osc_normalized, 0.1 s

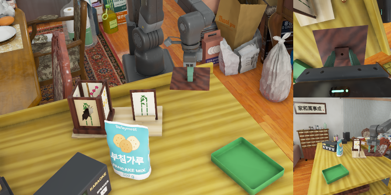R 462 119 1024, -1 0 -100, -95 30 1, 42. Camera 1731 -189 1906, -80 8 -60, 15 99 -8

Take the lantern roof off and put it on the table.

[-0.002, 0.000, -0.143, 0.000, 0.000, 0.000, 0.33]
